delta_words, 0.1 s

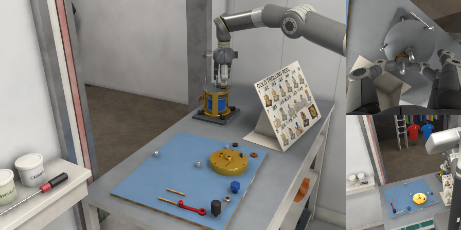R 222 542 1551, 0 100 0, 6 0 100, 28, tips 0 -28 158, 30 95 176, 0 23 160, -30 102 173. Base. Camera 1522, -2 41 91, 100 4 0

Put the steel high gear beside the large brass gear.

R down 2 tipaway 0 close 15t500505498i500500500m500492497r500500500
